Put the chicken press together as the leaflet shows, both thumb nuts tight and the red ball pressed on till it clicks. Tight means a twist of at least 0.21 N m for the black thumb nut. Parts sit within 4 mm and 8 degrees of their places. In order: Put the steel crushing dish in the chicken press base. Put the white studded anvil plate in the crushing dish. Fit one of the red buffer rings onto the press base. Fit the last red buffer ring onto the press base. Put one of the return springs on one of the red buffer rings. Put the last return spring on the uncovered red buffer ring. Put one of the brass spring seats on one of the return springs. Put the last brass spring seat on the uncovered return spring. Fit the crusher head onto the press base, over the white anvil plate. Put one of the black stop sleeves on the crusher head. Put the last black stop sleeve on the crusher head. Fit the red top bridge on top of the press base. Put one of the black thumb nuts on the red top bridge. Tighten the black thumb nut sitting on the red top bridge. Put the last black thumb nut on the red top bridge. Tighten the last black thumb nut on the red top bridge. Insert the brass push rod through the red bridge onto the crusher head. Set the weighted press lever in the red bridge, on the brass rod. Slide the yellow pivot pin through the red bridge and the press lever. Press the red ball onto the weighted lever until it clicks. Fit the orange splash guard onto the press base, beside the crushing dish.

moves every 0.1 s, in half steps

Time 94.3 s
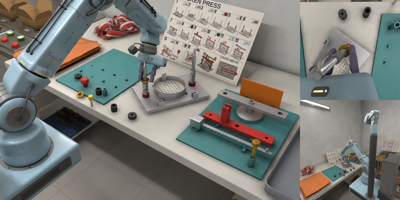C536 R488660504476583449409499541037e460569478

hold
hold
hold
R500490504
R501478512
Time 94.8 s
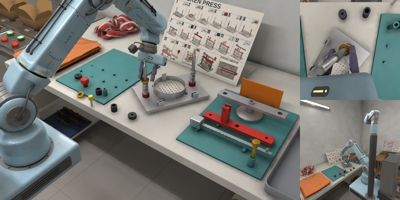C536 R488659504476583449409499541037e459569478

R507456523
R512438530
R513428533
R508426530
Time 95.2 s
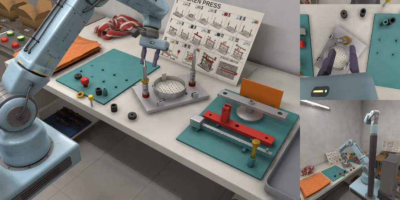C536 R490645511477583449409499541037e457567479

R483426521503498499500
R455434507504494495505e460454477
R432454499505492494500
R421484498506490492500
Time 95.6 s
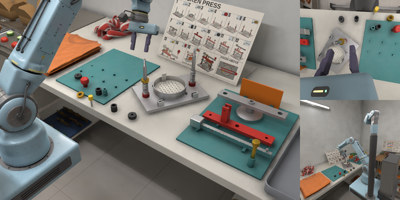C536 R479633512482586451407501537042e448558476

R410524499506490492500
R403554498507490490500
R403570498507490490500
R402574497509488491500
